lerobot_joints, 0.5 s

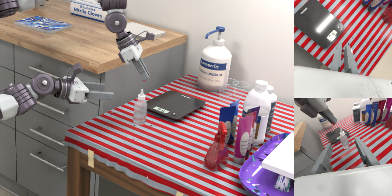R joints 39 0 -68 99 -6 -33 -141, 477 301 886, 45 87 -17, 89 -46 0, 66. L joints 117 69 -116 115 -75 -24 -20, 526 461 901, 49 26 -83, 47 -88 0, 10. Torso joints 621. Camera 1394 -843 1507, -51 77 -40, 81 58 9
{"right_j1.pos": 38.6, "right_j2.pos": -0.2, "right_j3.pos": -68.3, "right_j4.pos": 98.6, "right_j5.pos": -6.2, "right_j6.pos": -33.5, "right_j7.pos": -141.5, "right_grip.pos": 64, "left_j1.pos": 117.2, "left_j2.pos": 69.3, "left_j3.pos": -116.2, "left_j4.pos": 115.0, "left_j5.pos": -74.6, "left_j6.pos": -24.2, "left_j7.pos": -19.6, "left_grip.pos": 10, "t1.pos": 620.7}

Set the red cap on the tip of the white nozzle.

{"right_j1.pos": 38.6, "right_j2.pos": -0.2, "right_j3.pos": -68.3, "right_j4.pos": 98.6, "right_j5.pos": -6.2, "right_j6.pos": -33.5, "right_j7.pos": -141.5, "right_grip.pos": 64, "left_j1.pos": 114.9, "left_j2.pos": 66.4, "left_j3.pos": -115.7, "left_j4.pos": 121.4, "left_j5.pos": -75.5, "left_j6.pos": -26.2, "left_j7.pos": -13.1, "left_grip.pos": 0, "t1.pos": 620.8}
